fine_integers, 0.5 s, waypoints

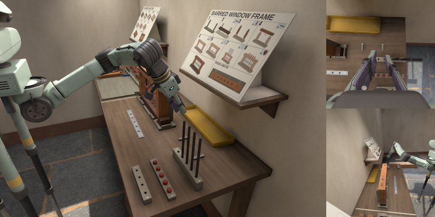R 750 -291 272, 49 1 -87, 2 -100 0, 22. Base. Camera 444 -871 622, 33 81 -48, 93 -38 0
74999,-29125,27246,-30359,-282,-7945,2226,0,0,0

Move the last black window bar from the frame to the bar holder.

74642,-10284,32984,-30516,-2018,-6093,2226,5,3,0
